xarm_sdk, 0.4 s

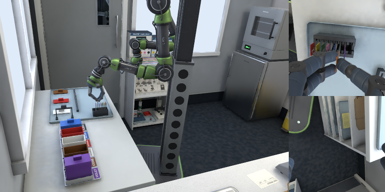R 224 -175 128, 35 18 -92, 87 31 39, 126, tips 0 -75 146, 12 74 147, -12 74 147. L 395 240 112, -10 -3 -99, 94 34 -11, 0, tips 0 6 144, 12 -7 146, -12 -6 146. Base. Camera 136 1503 746, -2 -90 -43, -100 -1 7
right.set_servo_cartesian([223.9, -174.8, 128.3, 156.9, -2.8, 110.6])
right.set_gripper_position(850)
right.move_thumb(0.0, -74.9, 145.6)
right.move_index(11.5, 73.7, 146.7)
right.move_middle(-11.5, 73.7, 146.7)
left.set_servo_cartesian([394.6, 240.3, 112.1, -173.8, -0.5, 109.7])
left.set_gripper_position(0)
left.move_thumb(0.0, 6.4, 144.4)
left.move_index(11.5, -6.7, 145.9)
left.move_middle(-11.5, -6.1, 146.3)
base.move(0.0, 0.0, 0.0)

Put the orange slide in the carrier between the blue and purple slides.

right.move_index(11.5, 73.6, 146.8)
right.move_middle(-11.5, 73.6, 146.8)
left.set_servo_cartesian([394.3, 241.1, 103.7, -173.7, 0.0, 109.6])
left.move_thumb(0.0, -7.2, 137.8)
left.move_index(11.5, 4.2, 141.1)
left.move_middle(-11.5, 6.7, 140.4)
base.move(0.2, -0.2, 0.0)
